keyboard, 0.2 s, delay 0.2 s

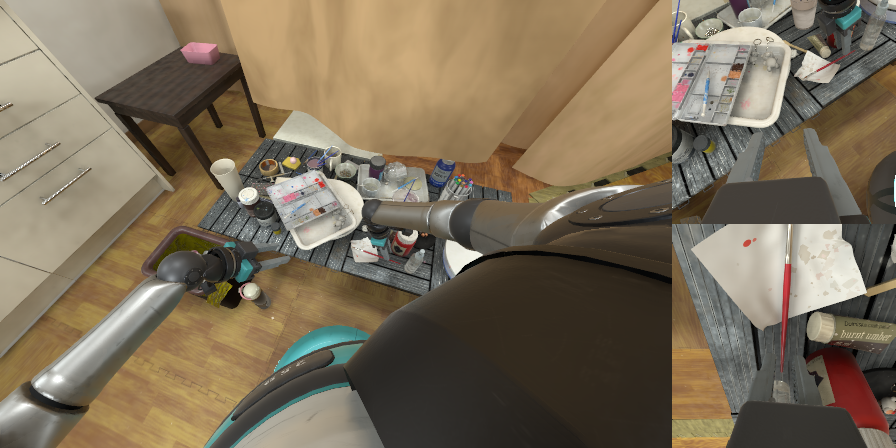R 177 704 330, 32 94 -9, 39 -4 92, 16. L -146 525 248, 49 72 49, 67 5 -74, 38. Head -27 57. Camera 749, 0 84 54, 100 0 0

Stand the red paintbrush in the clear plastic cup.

-
